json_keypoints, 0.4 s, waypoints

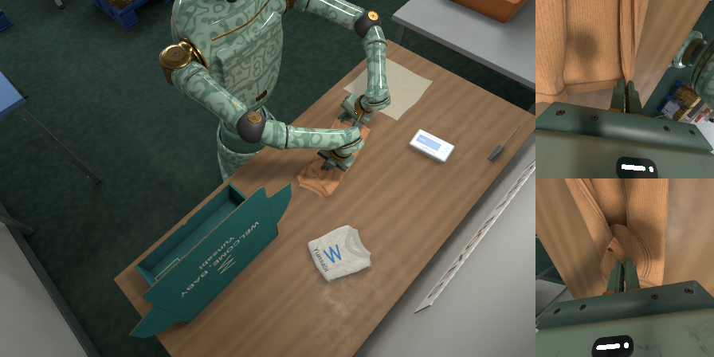R 537 -57 54, -28 -6 -96, 94 20 -28, 5. L 433 159 33, -52 -11 -84, -83 -17 54, 4. Base. Camera 898 -588 1128, -39 29 -87, 71 70 -9
{"right": {"points": [570.6, -50.4, 169.2, 525.7, -59.8, 57.7, 549.0, -54.8, 50.6]}, "left": {"points": [496.1, 172.2, 134.4, 423.1, 156.7, 39.7, 443.2, 160.8, 26.6]}, "base": [0.0, 0.0, 0.000]}

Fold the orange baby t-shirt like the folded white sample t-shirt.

{"right": {"points": [577.7, -49.1, 156.2, 529.9, -59.6, 45.8, 555.1, -54.3, 37.7]}, "left": {"points": [508.1, 174.5, 124.2, 425.5, 157.4, 37.8, 446.1, 161.6, 21.4]}, "base": [0.2, 0.1, 0.000]}
